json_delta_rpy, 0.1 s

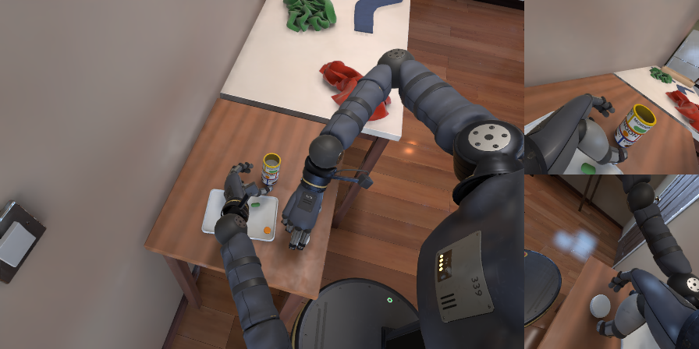R 356 -138 852, 0 0 -100, 21 98 0, 65, tips 15 7 124, 23 87 125, 7 86 126, -10 41 66, -22 39 60. L 496 -268 844, -52 -68 -52, -80 60 1, 69, tips 15 -4 124, 24 -88 125, 6 -88 126, -10 -41 61, -22 -40 56. Base. Camera 431 221 1628, 6 -54 -84, -98 -20 6

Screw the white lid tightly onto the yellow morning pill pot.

{"right": {"position": {"x": -0.2, "y": -0.2, "z": -1.8}, "rotation": {"roll": 0.1, "pitch": 0.1, "yaw": 0.5}, "grip": 0.68}, "left": {"position": {"x": -1.2, "y": -1.6, "z": -0.9}, "grip": 0.71}}
